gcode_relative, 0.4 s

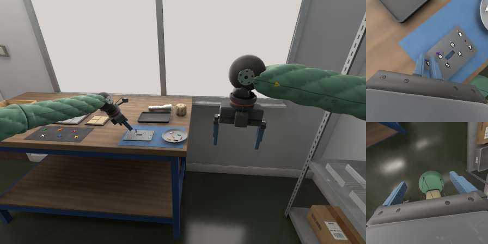R 640 -49 230, 0 0 -100, 0 -100 0, 110. L 981 484 32, 35 -35 -87, -71 -71 0, 13. Camera 154 20 550, 86 17 -47, 19 -98 0

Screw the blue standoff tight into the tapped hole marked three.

T1 G91 G1 X-0.1 Y1.4 Z0.1
T2 G91 G1 X-2.3 Y1.2 Z-0.2 A0.0 B-0.3 C29.6 S13.2
